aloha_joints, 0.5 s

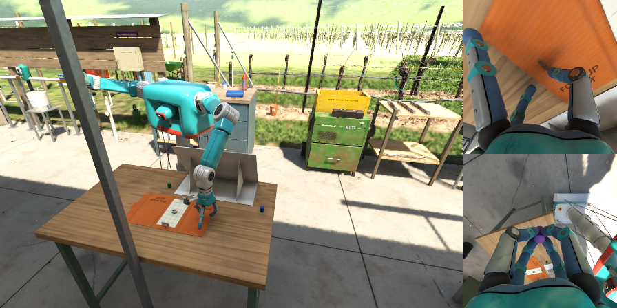R joints 85 69 -54 103 104 -107 -80, 437 -290 345, 0 0 -100, -71 71 0, 12, tips 0 -12 123, 12 0 123, 0 13 123, -14 0 123. L joints 78 75 -120 70 -58 49 -75, 446 576 31, 0 0 -100, 35 -94 0, 30, tips 0 26 122, 94 0 111, 0 -18 122, -96 0 109. Torso joints 469. Base. Camera 1036 1109 762, -73 -49 -48, -56 83 -1
[1.364, 1.317, -2.091, 1.219, -1.017, 0.853, -1.301, 0.24, 0.000, 0.026, 0.122, 0.094, 0.000, 0.111, 0.000, -0.018, 0.122, -0.096, 0.000, 0.109, 1.478, 1.205, -0.943, 1.790, 1.822, -1.872, -1.389, 0.10, 0.000, -0.012, 0.123, 0.012, 0.000, 0.123, 0.000, 0.013, 0.123, -0.014, 0.000, 0.123, 0.469, 0.000, 0.000, 0.000]

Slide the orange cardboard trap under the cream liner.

[1.340, 1.302, -2.084, 1.201, -1.011, 0.841, -1.309, 0.17, 0.000, 0.019, 0.123, 0.096, 0.000, 0.109, 0.000, -0.018, 0.122, -0.096, 0.000, 0.109, 1.478, 1.206, -0.943, 1.790, 1.822, -1.872, -1.389, 0.00, 0.000, -0.001, 0.116, -0.003, -0.004, 0.115, 0.001, -0.002, 0.115, 0.001, -0.004, 0.114, 0.469, 0.000, 0.000, 0.000]
